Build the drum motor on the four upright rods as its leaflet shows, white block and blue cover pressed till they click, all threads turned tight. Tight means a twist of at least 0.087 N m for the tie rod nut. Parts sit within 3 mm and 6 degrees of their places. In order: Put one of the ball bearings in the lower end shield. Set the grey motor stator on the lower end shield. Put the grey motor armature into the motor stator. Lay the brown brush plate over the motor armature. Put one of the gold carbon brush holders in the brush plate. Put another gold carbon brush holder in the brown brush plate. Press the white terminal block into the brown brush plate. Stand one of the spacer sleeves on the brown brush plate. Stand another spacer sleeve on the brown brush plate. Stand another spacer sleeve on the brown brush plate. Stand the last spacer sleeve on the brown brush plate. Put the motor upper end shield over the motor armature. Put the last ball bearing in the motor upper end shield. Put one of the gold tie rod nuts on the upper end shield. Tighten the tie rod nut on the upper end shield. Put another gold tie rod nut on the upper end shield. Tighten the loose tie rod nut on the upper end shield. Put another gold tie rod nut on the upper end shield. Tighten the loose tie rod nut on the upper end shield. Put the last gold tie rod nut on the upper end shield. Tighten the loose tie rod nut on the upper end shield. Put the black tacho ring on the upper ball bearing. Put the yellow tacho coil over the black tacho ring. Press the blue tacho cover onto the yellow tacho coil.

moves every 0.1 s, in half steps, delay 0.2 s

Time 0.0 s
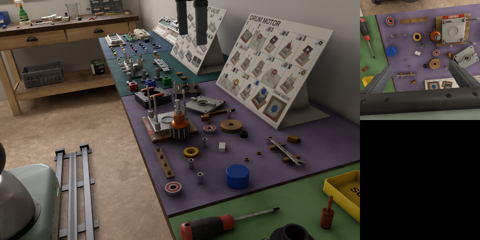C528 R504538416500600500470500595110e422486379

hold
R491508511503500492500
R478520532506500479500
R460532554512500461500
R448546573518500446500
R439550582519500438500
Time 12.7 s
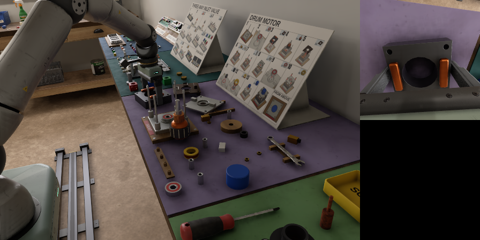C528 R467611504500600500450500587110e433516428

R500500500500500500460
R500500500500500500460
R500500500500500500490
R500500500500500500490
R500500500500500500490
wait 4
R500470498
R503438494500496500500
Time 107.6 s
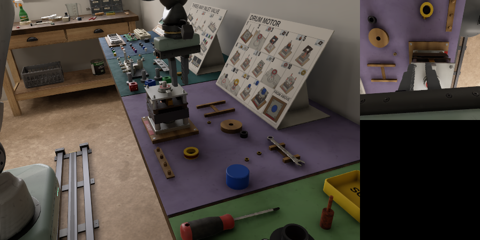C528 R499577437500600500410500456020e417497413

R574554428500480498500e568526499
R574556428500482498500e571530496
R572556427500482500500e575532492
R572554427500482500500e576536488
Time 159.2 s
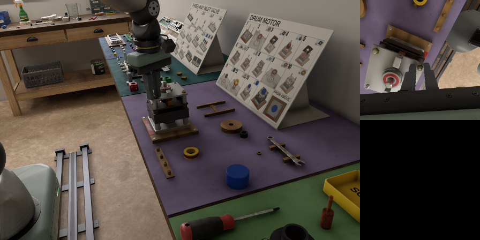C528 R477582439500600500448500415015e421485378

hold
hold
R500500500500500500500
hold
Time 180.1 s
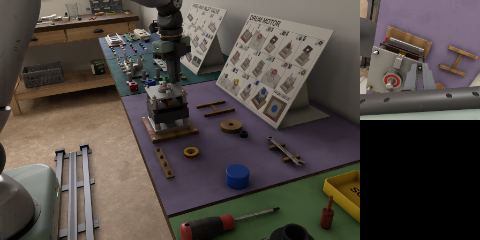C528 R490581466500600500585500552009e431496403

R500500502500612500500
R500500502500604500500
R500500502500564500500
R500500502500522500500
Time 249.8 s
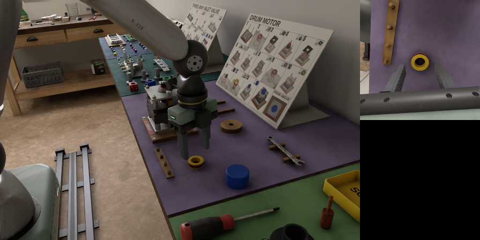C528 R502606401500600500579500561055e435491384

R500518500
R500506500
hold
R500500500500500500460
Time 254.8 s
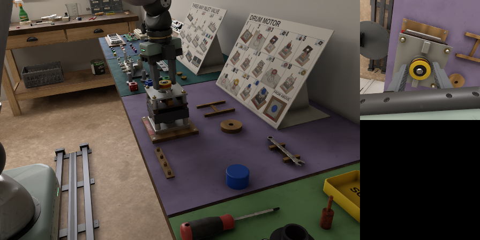C528 R484578452500600500579500561047e422489393

R549494421500500500520
R559522404
R557538404
R557546404
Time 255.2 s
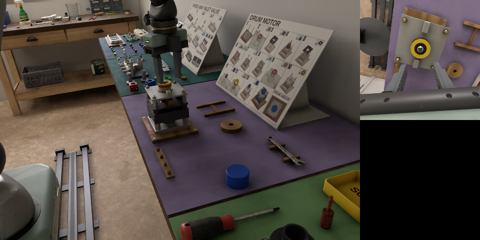C528 R491573440500600500579500561067e422487387

R559548402
R559548402
R557548404
R557546404
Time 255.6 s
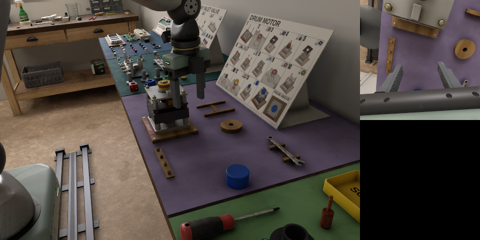C528 R504583418500600500579500561067e429489384

R557546402
R559544404
R554542409
R542536426
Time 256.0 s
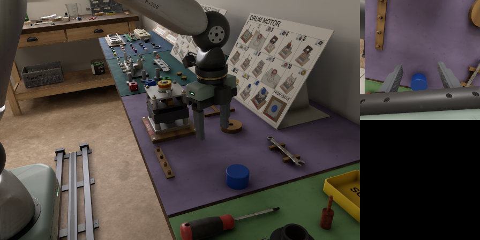C528 R517593396500600500579500561067e439493381

R529524451
R515512475
hold
hold
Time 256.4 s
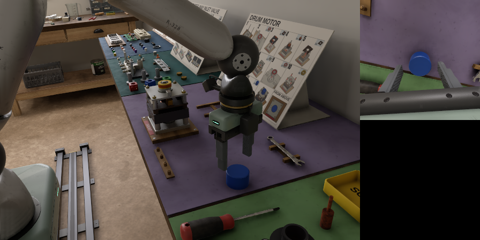C528 R525600382500600500579500561067e446497379

hold
R500518500
R500538500
R500542500
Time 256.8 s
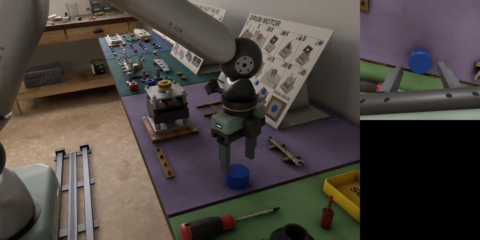C528 R525600382500600500579500561067e447497379

R500534500
R500520500
hold
hold
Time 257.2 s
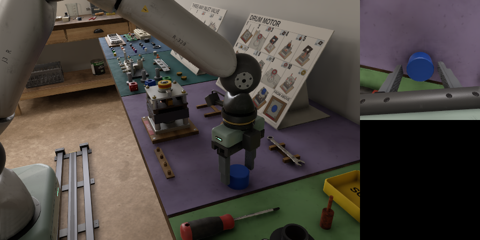C528 R525609382500600500579500561067e450499379

R500498500500500500460
R500500500500500500460
R500500500500500500460
R500500500500500500490
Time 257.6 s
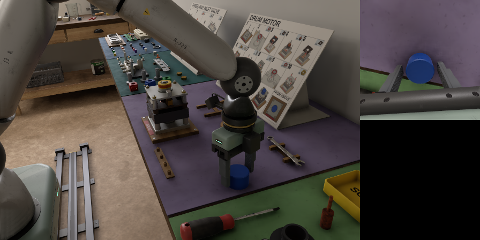C528 R525609382500600500579500561050e450499379

R500500500500500500490
R500500500500500500490
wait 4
R495478510
R487458525
R470448551
R456450574
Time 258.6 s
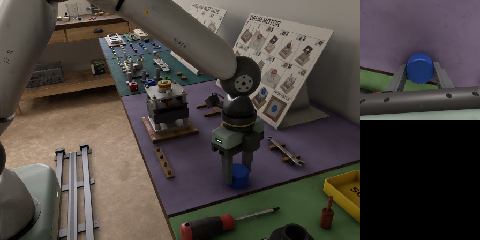C528 R524606384500600500579500561049e447497380

R449448585
R449448585
R449448585
R449446585
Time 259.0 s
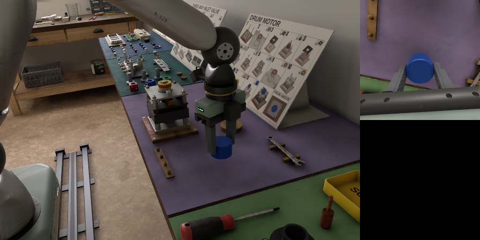C528 R515594400500600500579500561049e435492383

R450446587
R450448587
R448448587
R449448585
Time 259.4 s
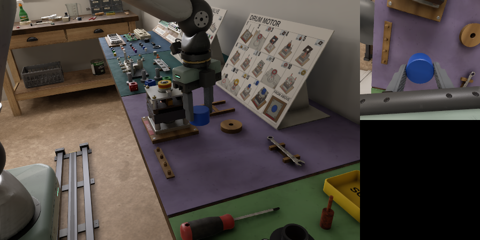C528 R504582419500600500579500561049e426488385

R450448585
R450450585
R450456585
R453468577
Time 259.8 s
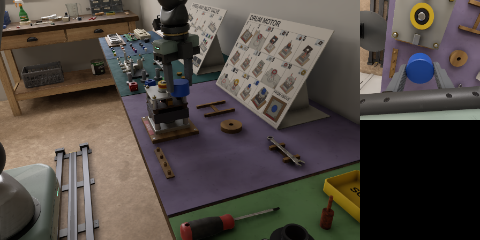C528 R492571438500600500579500561049e421487388

R468500553
R485526525
R497524508
hold
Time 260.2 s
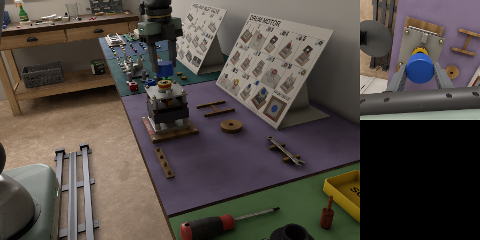C528 R484567452500600500579500561049e420488391

hold
hold
R500510498
R500518498
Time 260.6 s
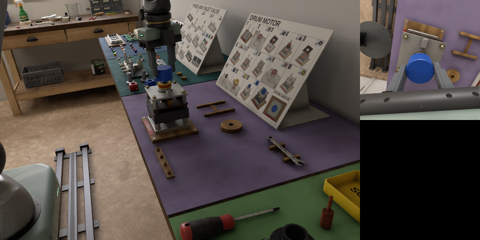C528 R484569452500600500579500561049e420488392

R500522500
R500522500
R500522500
R500520500
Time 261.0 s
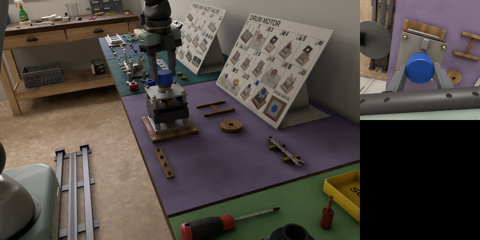C528 R484574452500600500579500561049e421489392

R500518500
R500516500
hold
hold
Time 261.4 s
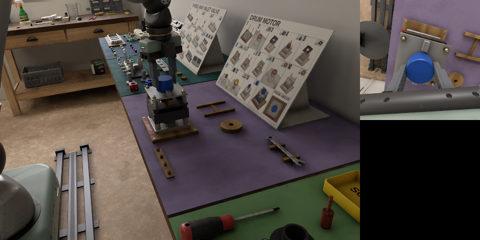C528 R484578452500600500579500561049e422489393

R500502500
hold
R500504500
R500510500
R500518500
R500526500
R500532500
R500534500
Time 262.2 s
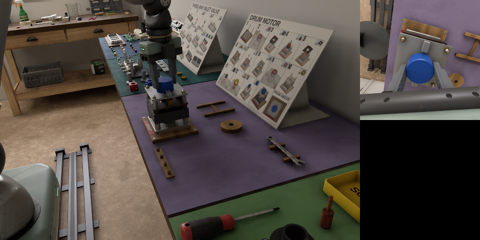C528 R484578452500600500579500561049e422489394

hold
hold
R500520498
R500508500
R500500500
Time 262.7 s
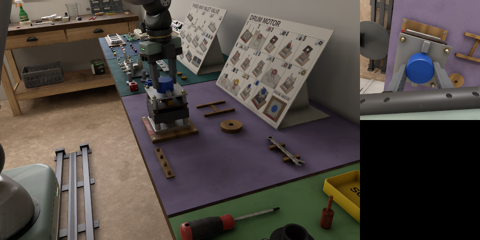C528 R484578452500600500579500561049e422489393

R500496500
hold
R500494498
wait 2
R500496500
R500498500500500500510
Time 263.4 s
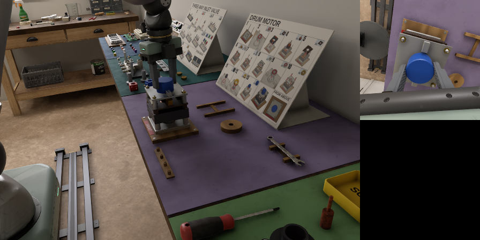C528 R484578452500600500579500561049e422489393

R500500500
hold
hold
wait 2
R500480500500500500540
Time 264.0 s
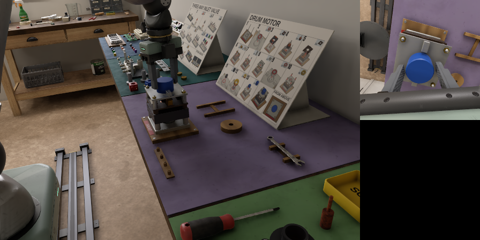C528 R484578452500600500579500561059e422489393

R498456498500500500540
R494436497500500500540
R488426497500500500514
R479420494
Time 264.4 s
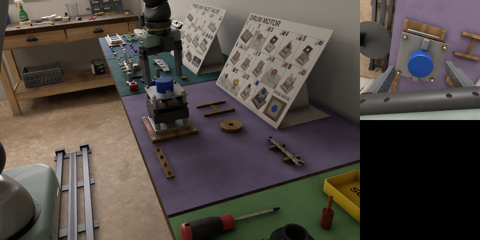C528 R483570452500600500579500561105e420488391

R471420491
R473438491
R481460494
R490480497
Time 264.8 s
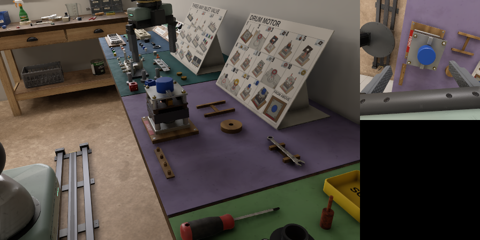C528 R478553450500600501579499561110e414485386

hold
hold
hold
hold
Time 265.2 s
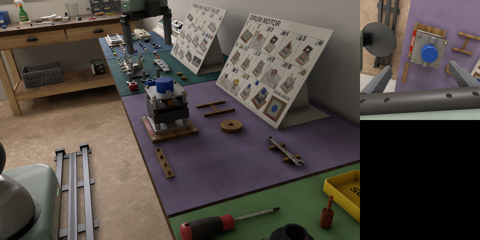C528 R476551450500600500579500561110e413485385

hold
hold
hold
hold
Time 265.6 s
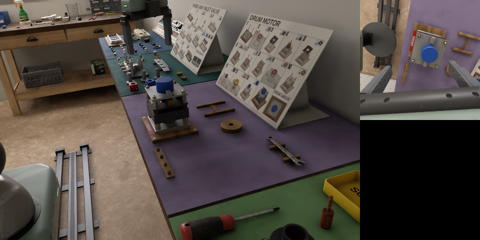C528 R477551450500600500579500561110e413485385

hold
hold
hold
hold
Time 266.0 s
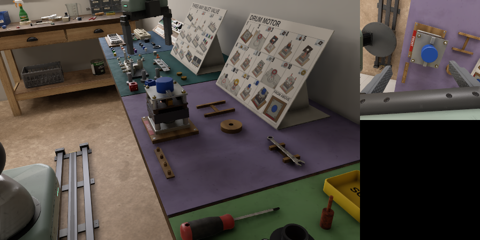C528 R477551450500600500579500561110e413485385

done
